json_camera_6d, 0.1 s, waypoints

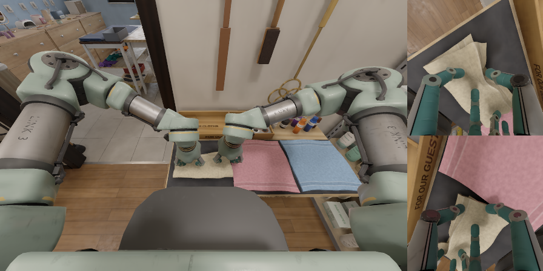R 95 91 578, 0 49 87, 0 87 -49, 44, tips 0 -30 147, 26 15 146, -26 15 146. L -54 101 571, 0 49 87, 0 -87 49, 45, tips 0 30 146, 27 -15 146, -26 -15 146. Base. Head 0 49. Camera 540, 0 -66 -75
{"right": {"position": [0.095, 0.091, 0.578], "rotation": [1.000, -0.002, 0.004, 0.004, 0.874, -0.486], "gripper": 0.044, "thumb": [0.000, -0.030, 0.147], "index": [0.026, 0.015, 0.146], "middle": [-0.026, 0.015, 0.146]}, "left": {"position": [-0.054, 0.101, 0.571], "rotation": [-1.000, -0.001, -0.005, -0.001, -0.873, 0.488], "gripper": 0.045, "thumb": [0.000, 0.030, 0.146], "index": [0.027, -0.015, 0.146], "middle": [-0.026, -0.015, 0.146]}, "base": [0.000, 0.000, 0.000], "head": [0.000, 0.849]}

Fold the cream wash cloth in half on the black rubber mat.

{"right": {"position": [0.092, 0.091, 0.578], "rotation": [1.000, -0.003, 0.004, 0.005, 0.871, -0.491], "gripper": 0.044, "thumb": [0.000, -0.030, 0.147], "index": [0.026, 0.015, 0.146], "middle": [-0.026, 0.015, 0.146]}, "left": {"position": [-0.055, 0.098, 0.574], "rotation": [-1.000, 0.001, -0.002, -0.002, -0.859, 0.512], "gripper": 0.045, "thumb": [0.000, 0.031, 0.147], "index": [0.027, -0.016, 0.147], "middle": [-0.027, -0.015, 0.146]}, "base": [0.000, 0.000, 0.000], "head": [-0.001, 0.849]}
